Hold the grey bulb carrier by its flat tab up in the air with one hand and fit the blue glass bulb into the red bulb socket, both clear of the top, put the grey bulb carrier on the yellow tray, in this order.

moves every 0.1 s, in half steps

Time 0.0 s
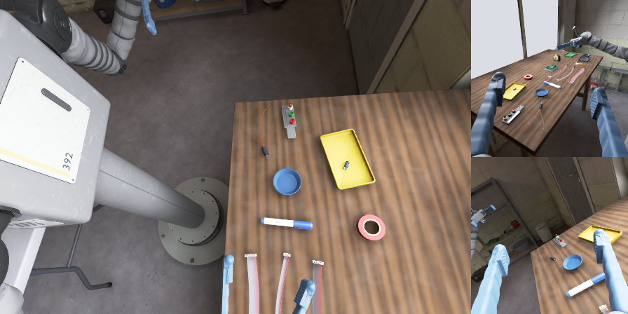C565 R495609250528507596591531472124e397629181 L444593394547507412413517455124e359641418

R500500500500500500460 L500500500500500500460
R501502504501500504460 L509508496504500501460
R503506511502500509460 L524518490507502504460
R507510521503500518500 L549536480515506506460
R509514529506498524500 L573552470522508510460
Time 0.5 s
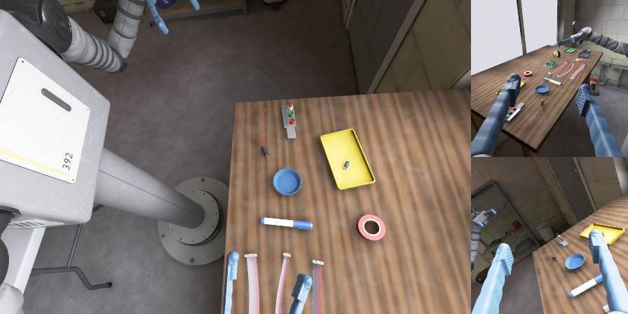C565 R495610251527507596589536472100e398629181 L449596393545512412412518457082e360640419

R511516536508498531460 L592568461528510512472
R512518541509498536460 L603578456529510514500
R511518542509500536460 L610584454531510515500e581466553
R511520542507500535473 L613586452531510515500e592466548
R509520542507500535500 L613588452532510513500e600466542
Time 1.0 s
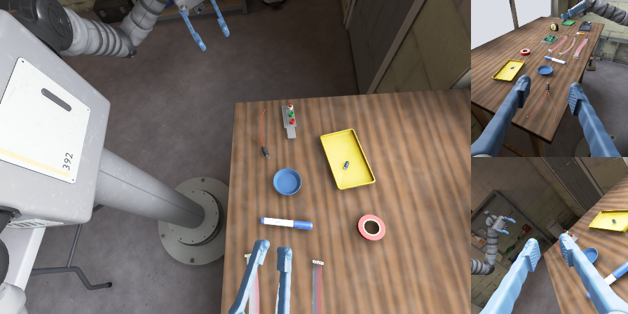C565 R498614259524508597579556475030e402630182 L469610384536532412407516467056e373634430

R510518540507500535500 L615590453532510513500e606466536
R510518540507498535500 L613592452532510513500e613466525
R512518541507500535500 L613592452532510513500e619468514
R511520542506500537500 L610594454532510513500e624470503
R511520544506500539500 L610594454534510513500e627472489
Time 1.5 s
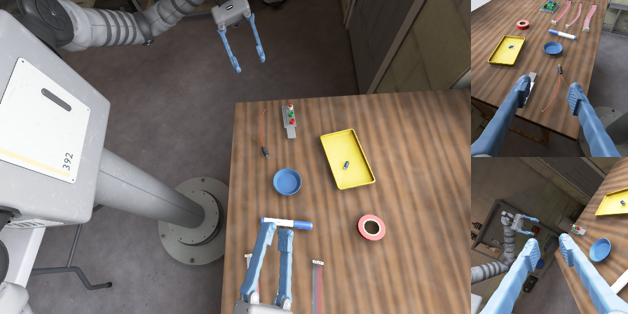C565 R499617267521509597563575479030e406631185 L490628375525552418403513479056e395628435

R512522545505500541500 L606598453536512514500e632472478
R514522547505500541500 L605600452537512516500e636470467
R515524550507500543500 L596600454539514517500e632466460
R514524554506500545500 L584598459541514517500e627464454
R512524553506500545500 L566588464539514517500e610464454
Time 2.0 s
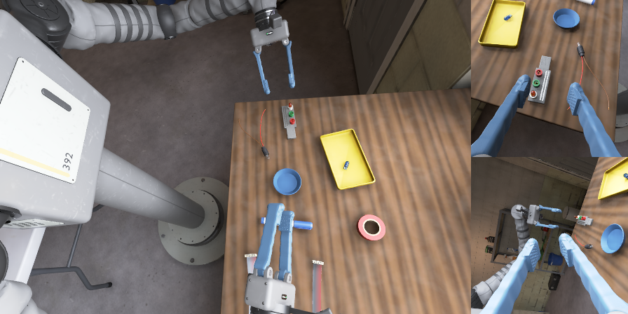C565 R502622277518511598539590483030e412632188 L509647367511572431401505490056e420622430

R511522549505500543500 L545576473537514514500e591466457
R511518536504500532500 L528554483530510510500
R506510522 L513532491
L505514495510502503500
R501502502499500504500
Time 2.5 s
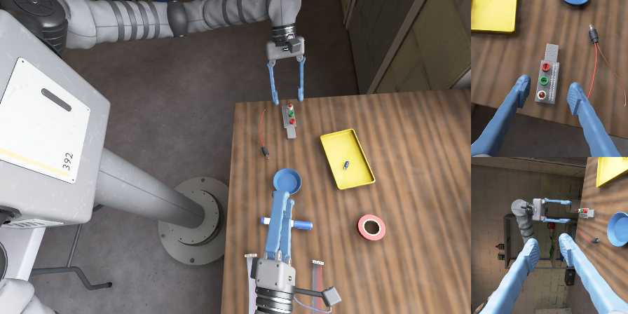C565 R503624283516512598524596485030e416634191 L513656364502582443400500497056e433618424

R500500500499500502500
hold
hold
R500500500 L501508498
L502520494
L501538488
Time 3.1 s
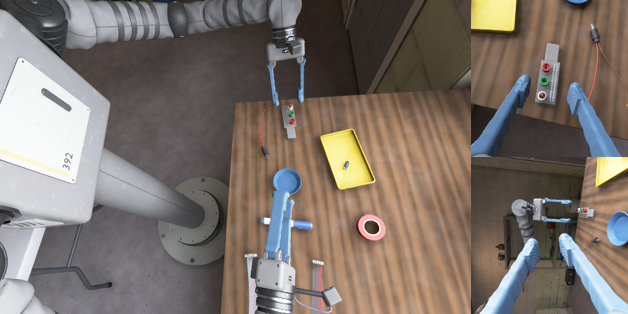C565 R503624283516512598523596484030e416633191 L513657363502582443400500496056e433618423

L500550484
L500554484
L500552484
L501544488
L501536490
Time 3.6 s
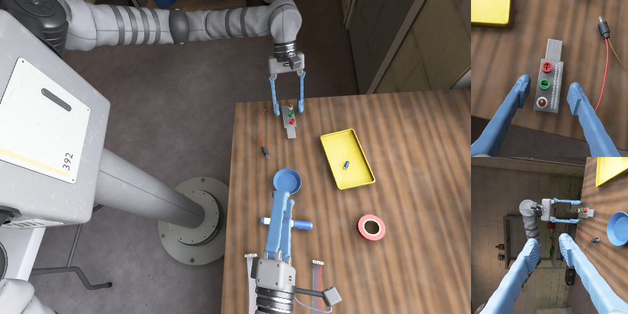C565 R503624283516512598523596484030e416633191 L513666360502582443400500497056e432621420

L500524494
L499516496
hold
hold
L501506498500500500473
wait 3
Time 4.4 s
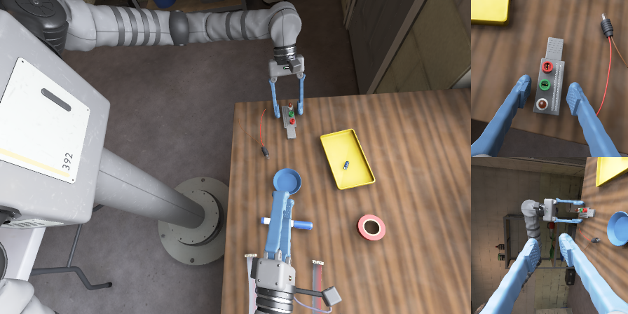C565 R503624283516512598523596484030e416633191 L513668360502582443400500496046e432622420

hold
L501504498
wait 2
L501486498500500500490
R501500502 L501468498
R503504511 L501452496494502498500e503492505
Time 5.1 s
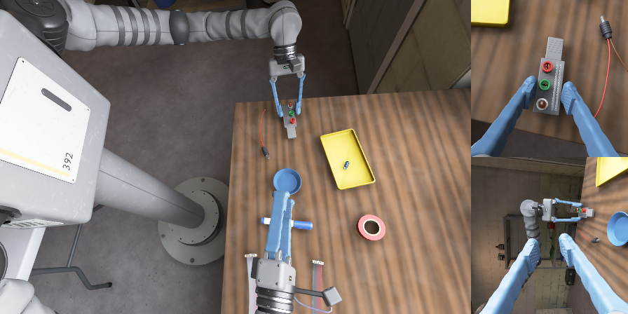C565 R504624283516512598523596484030e416633191 L514666360502582443400500496036e432622420

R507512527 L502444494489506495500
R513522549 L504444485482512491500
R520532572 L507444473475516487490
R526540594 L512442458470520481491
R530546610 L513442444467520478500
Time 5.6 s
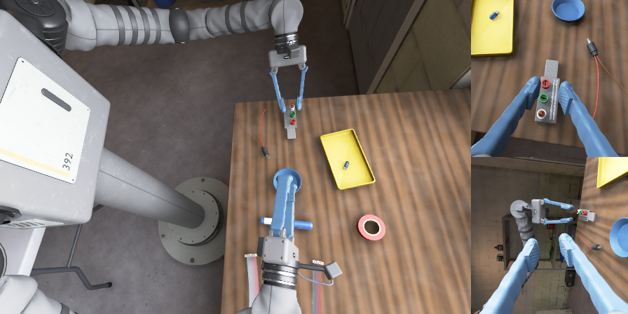C565 R507629294515512598523596485030e420636197 L515655355503573432400508505029e433621420

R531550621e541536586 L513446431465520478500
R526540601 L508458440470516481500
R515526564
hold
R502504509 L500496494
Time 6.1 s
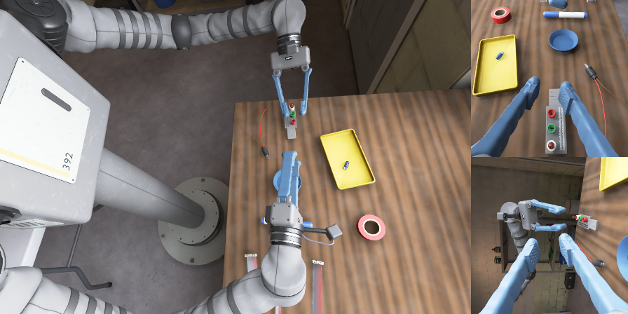C565 R510635309515512598523596485030e426641209 L516649347503562422402519511029e434623416

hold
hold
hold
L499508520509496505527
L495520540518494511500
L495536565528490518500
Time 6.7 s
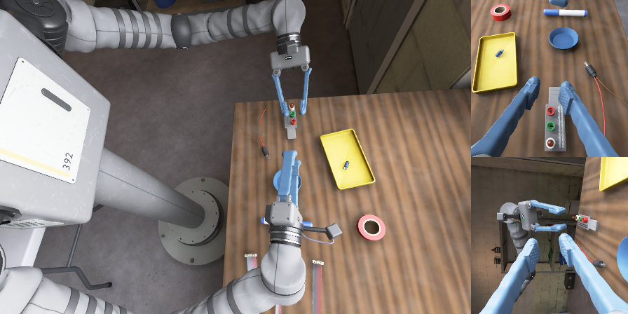C565 R510635309516512598523596484030e426641210 L516650348503564424402517510031e434623417

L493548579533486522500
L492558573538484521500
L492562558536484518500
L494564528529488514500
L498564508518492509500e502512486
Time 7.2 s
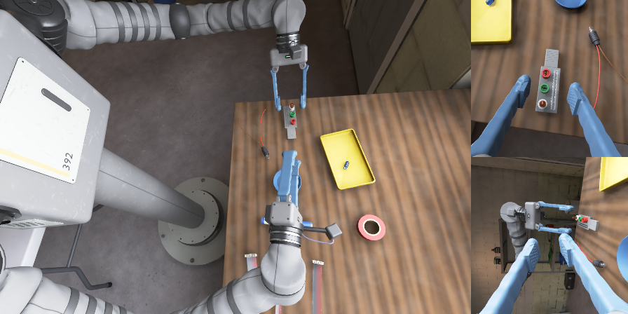C565 R510635309516512598523596484030e426641210 L515660360500580439400502503056e435618422

L500556494
L498546491
L500530494
L499516496
hold
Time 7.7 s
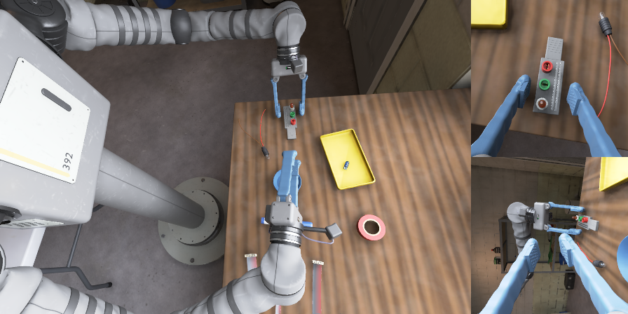C565 R510635309516512598523596484030e426641210 L514668360499582442400500501056e434621419

hold
L501504498500500500490
L501504498500500500490
L501504498500500500490
hold
L501504498500500500480
hold
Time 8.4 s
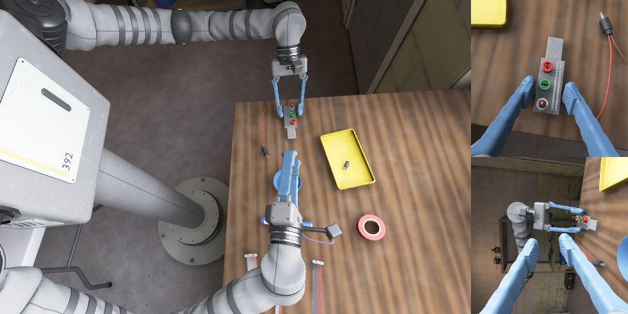C565 R510635309516512598523596484030e426641210 L515668360499582443400500501037e435621419

hold
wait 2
L498504499500500500490
hold
hold
L498484499
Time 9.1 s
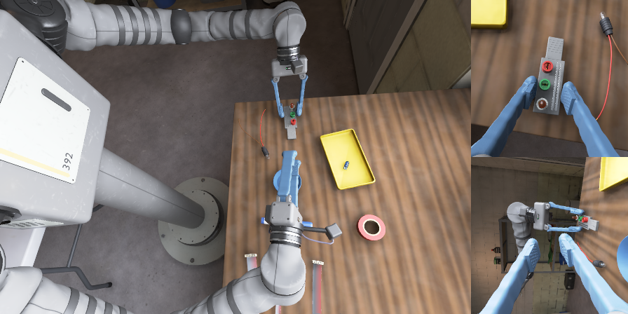C565 R510635309516512598523596484030e426641210 L515668359499582443400500501036e435621419

L501464498498500499500
R501502504 L502444494491504495500
R502504509 L504432487482510491500
R503508518 L506430471473514486500
R506510522 L509430453464516482500e499514487
